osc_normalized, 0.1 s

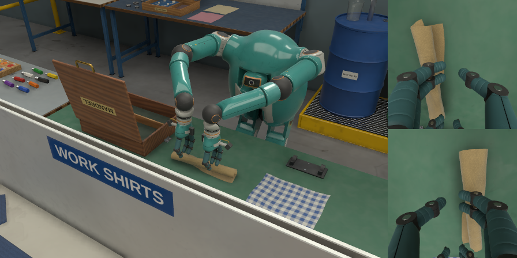R 632 -78 73, 5 -2 -100, -100 2 -5, 20, tips 0 -19 145, 12 18 147, -12 18 146. L 638 59 72, -2 0 -100, 100 -2 -2, 20, tips 0 19 145, 12 -18 147, -12 -18 147. Base. Camera 1605 608 983, -70 -45 -56, -54 84 -2

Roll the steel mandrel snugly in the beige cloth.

[0.000, 0.000, 0.000, -0.003, 0.012, 0.000, 0.68, 0.000, 0.000, 0.000, 0.000, 0.000, 0.000, 0.000, 0.000, 0.000, 0.000, 0.000, 0.000, 0.000, 0.000, 0.000, 0.68, 0.000, 0.000, 0.000, 0.000, 0.000, 0.000, 0.000, 0.000, 0.000, 0.000, 0.000, 0.000]
